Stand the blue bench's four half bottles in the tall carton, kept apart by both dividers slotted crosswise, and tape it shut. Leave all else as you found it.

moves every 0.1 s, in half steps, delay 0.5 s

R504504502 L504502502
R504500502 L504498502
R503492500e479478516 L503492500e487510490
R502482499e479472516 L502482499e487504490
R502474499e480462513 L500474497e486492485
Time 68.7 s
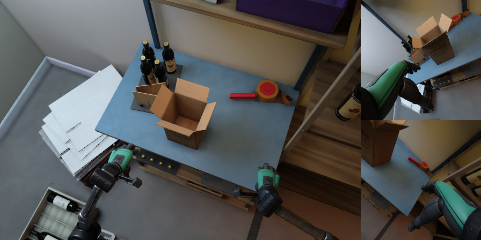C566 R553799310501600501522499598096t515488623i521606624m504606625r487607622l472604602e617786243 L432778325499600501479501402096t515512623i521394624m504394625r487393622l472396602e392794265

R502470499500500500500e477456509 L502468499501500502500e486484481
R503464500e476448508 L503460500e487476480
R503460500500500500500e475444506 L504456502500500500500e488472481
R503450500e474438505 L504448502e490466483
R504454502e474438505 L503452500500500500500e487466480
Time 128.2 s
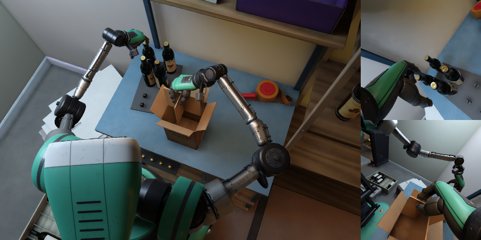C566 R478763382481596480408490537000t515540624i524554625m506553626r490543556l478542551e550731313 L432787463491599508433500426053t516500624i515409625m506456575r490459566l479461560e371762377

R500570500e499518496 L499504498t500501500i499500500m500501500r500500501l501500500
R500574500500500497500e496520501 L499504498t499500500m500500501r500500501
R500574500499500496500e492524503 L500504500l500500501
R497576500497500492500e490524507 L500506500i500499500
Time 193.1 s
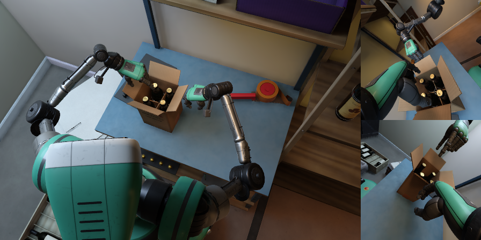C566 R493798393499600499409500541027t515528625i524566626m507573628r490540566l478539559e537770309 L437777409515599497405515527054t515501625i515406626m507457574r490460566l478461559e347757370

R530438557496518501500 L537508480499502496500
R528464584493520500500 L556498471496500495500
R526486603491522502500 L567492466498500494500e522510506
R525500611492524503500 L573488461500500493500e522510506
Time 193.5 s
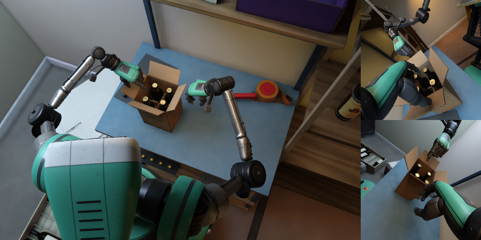C566 R496788394501600498411501545023t515528625i524565626m506567626r490540566l478539559e538767311 L431788413519598492411521540053t515500625i515406626m507457574r490460566l478461560e348760368

R523506608494524502500 L575486457502500493500
R514530589496520501500 L574484455507500492500
R503550565497514500500 L572482456511500492500
R497558537499508498500 L573486458513500490500
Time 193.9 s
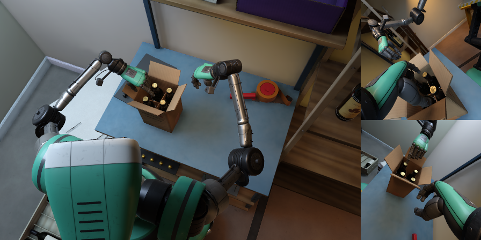C566 R502777407499600494417503556023t515528625i524565626m507566626r490540566l478539559e536759320 L440790408522597491412524541054t515500625i515406626m507457574r490460566l478461560e351763368

R495548516 L573490458514500492500
R496530505 L574494455516498495500
L571496458518498497500
L557498465515498496500
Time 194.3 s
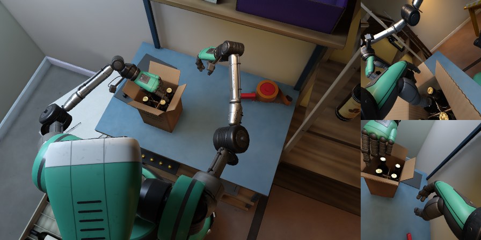C566 R506781427496599489427504568023t515528625i524565626m507566626r490540566l478539559e523747336 L456787399527596494413527542054t515500625i515406626m507457574r490460566l478461560e356766369

L539502476510500497500
L520512487508498501500
L506520495508498507500
R500500500 L499526498508496511500
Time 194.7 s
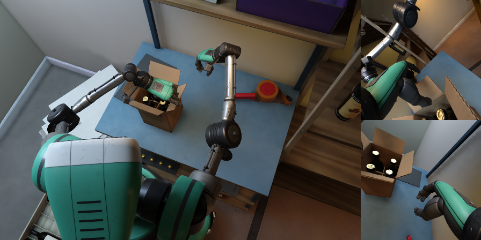C566 R505789431496599488428505570023t515528625i524565626m507566626r490540566l478539559e517745339 L471785391531595504414526544054t515500625i515406626m507457574r490460566l478461560e363769371

L499526498508496511500
L500528497508496511500
L500530497508496511500
L499532498508496511500
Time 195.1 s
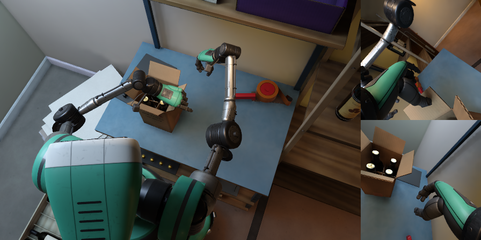C566 R505789431496599489428505570023t515528625i524565626m507566626r490540566l478539559e517745339 L479786387530594512414522545054t515500625i515406626m507457574r490460566l478461560e368770371

L497532500508496511500
L497534500507496510500t503504500
R498500501 L498532501504498509500t504504500
Lt506503500
